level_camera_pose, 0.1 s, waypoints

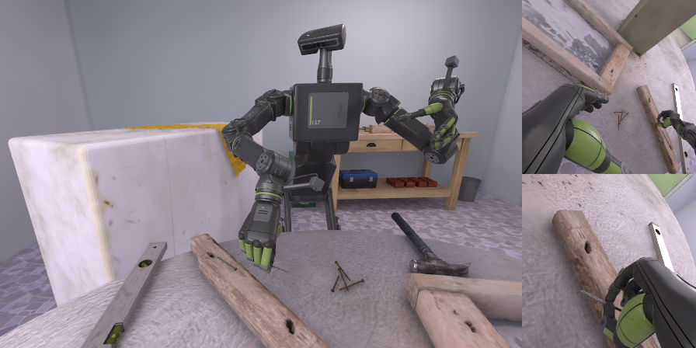R 10 326 430, 0 100 0, -31 0 -95, 0, tips 18 39 105, 20 52 107, 7 45 64, -10 42 58, -22 41 52. L 425 60 653, -90 40 -14, -32 -42 85, 96, tips 15 12 123, 21 -106 124, 4 -106 125, -13 -107 122, -28 -104 102. Camera 395, 0 27 96, 100 2 0
R502582357500600500469500405000t500500500i500500500m500500500r500500500l500500500 L606515413410540486468458585096t500500500i500500500m500500500r500500500l500500500

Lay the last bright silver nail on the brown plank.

R496583355500600500449500414000t500503499i499497498r500499500l501499501
